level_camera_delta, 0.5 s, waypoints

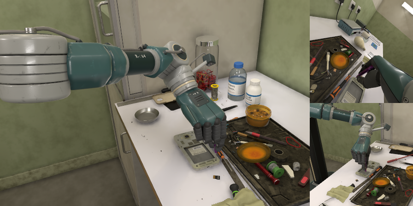R 107 392 485, 14 98 -11, 49 -16 -86, 0, tips 16 40 124, 16 58 126, 7 45 63, -10 43 56, -22 42 51. Camera 447, -4 49 87, 100 8 0

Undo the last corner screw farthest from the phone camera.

R499511499500500501501t501519492i504479491m500500500r500500500l500500500
